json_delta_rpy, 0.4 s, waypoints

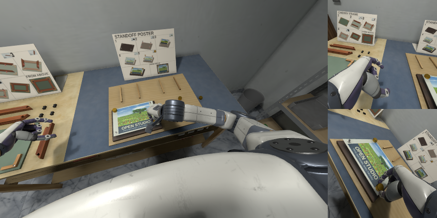R 395 -45 68, 0 -1 -100, 88 47 0, 8, tips 6 30 124, 24 61 126, 7 45 69, -10 42 62, -21 41 56. L 428 401 150, 28 -58 -77, -90 -44 0, 38, tips 11 -9 124, 21 -88 125, 5 -36 72, -9 -34 63, -20 -35 59. Base. Head -15 56. Camera 119 -18 584, 54 -14 -83, -26 -97 0

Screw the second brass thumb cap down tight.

{"right": {"position": {"x": -0.3, "y": 0.0, "z": 0.3}, "grip": 0.00, "thumb": {"thumb_x": 11.8, "thumb_y": 8.9, "thumb_z": -2.9}, "index": {"index_x": -7.3, "index_y": -8.1, "index_z": -2.9}, "middle": {"middle_x": 0.0, "middle_y": 0.0, "middle_z": -0.4}, "ring": {"ring_x": -0.1, "ring_y": 0.0, "ring_z": -0.3}, "little": {"little_x": 0.3, "little_y": 0.0, "little_z": 0.0}}, "left": {"position": {"x": -0.1, "y": 0.0, "z": 0.1}, "thumb": {"thumb_x": 0.1, "thumb_y": 0.0, "thumb_z": -0.4}, "index": {"index_x": 0.4, "index_y": 0.5, "index_z": 0.4}, "middle": {"middle_x": 0.0, "middle_y": 0.2, "middle_z": 0.3}, "ring": {"ring_x": -0.1, "ring_y": 0.5, "ring_z": 0.8}, "little": {"little_x": 0.6, "little_y": -0.2, "little_z": -0.1}}, "base": {"forward": 0.0, "left": 0.1, "turn_left": 0.0}}
